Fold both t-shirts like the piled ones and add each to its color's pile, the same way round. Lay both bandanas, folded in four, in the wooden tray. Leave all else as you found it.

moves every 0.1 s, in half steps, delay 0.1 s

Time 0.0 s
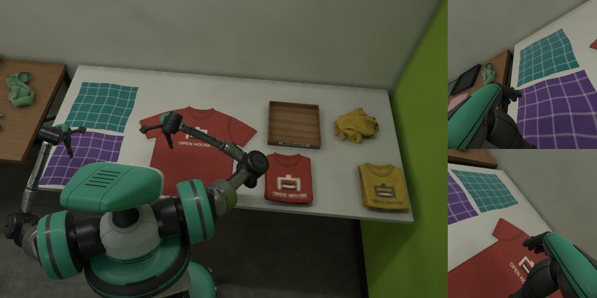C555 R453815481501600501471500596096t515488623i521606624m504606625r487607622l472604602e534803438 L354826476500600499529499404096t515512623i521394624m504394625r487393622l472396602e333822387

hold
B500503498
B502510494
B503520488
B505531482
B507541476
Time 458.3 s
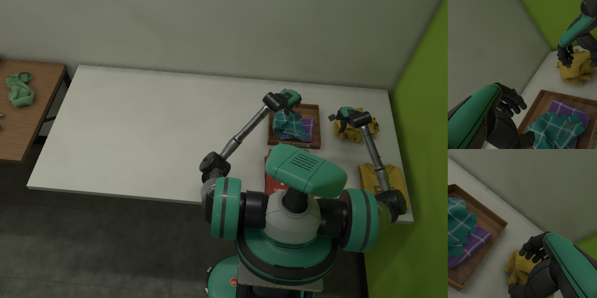C555 R636834512500600510505490599053t515514625i521581625m504582625r487582621l473583609e662823412 L581817518516597520438526426040t515481624i521426625m504426625r487425622l472423609e500820447

R509526512496468501500
R509526512498468500500
R506528511498466498500
R506528511498466498500
R506530509498468498500
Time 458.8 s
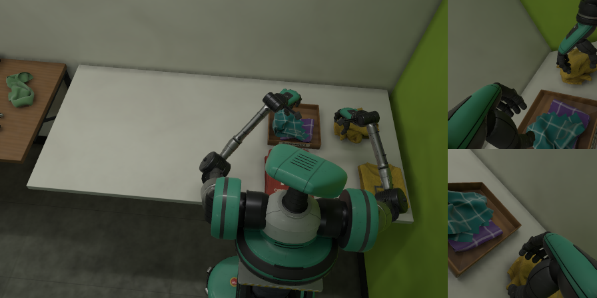C555 R638841516499600505476494597054t515513624i521581625m504582625r487582621l473583609e662822413 L581817518516597520438526426040t515481624i521426625m504426625r487425622l472423609e500820447

R506530509498470500500
R504528507498472500500
R503526505498474498500
R501522504500480498500
R501514504500486500500
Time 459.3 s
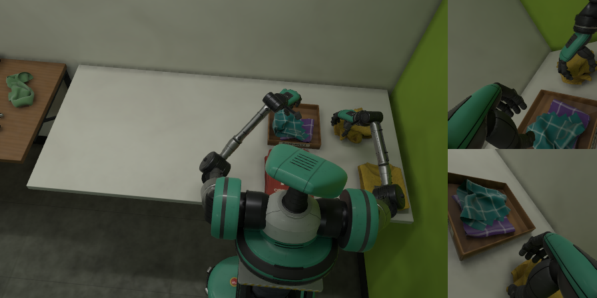C555 R640849518499600502452498588054t515513624i521581625m504582625r487582621l473583609e660821416 L581817518516597520438526426040t515481624i521426625m504426625r487425622l472423609e500820447

R500508502
R500502500500498500500
hold
hold
R502504500500494500500
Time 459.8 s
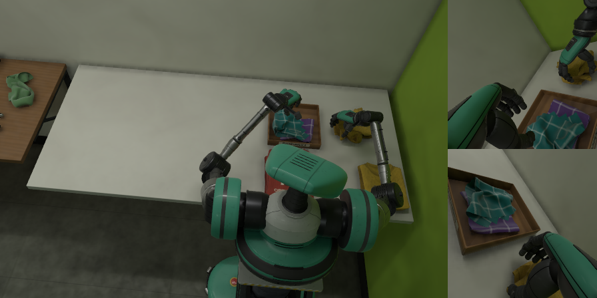C555 R640851518499600502446498584054t515513624i521581625m504582625r487582621l473583609e659821418 L581817518516597520438526426040t515481624i521426625m504426625r487425622l472423609e500820447

R504510499500488500500
R506518501500484500500
R506522501500482500500
R506526499500486500500
R504526499500492500500
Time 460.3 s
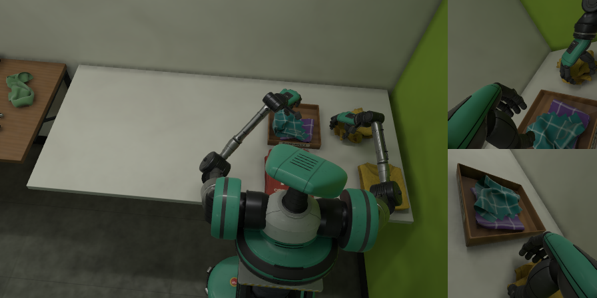C555 R641855518499600501437498577054t515513624i521581625m504582625r487582621l473583609e658820419 L581817518516597520438526426040t515481624i521426625m504426625r487425622l472423609e500820447

R502528500
R500526500
R498524498
R498520500
R500516500
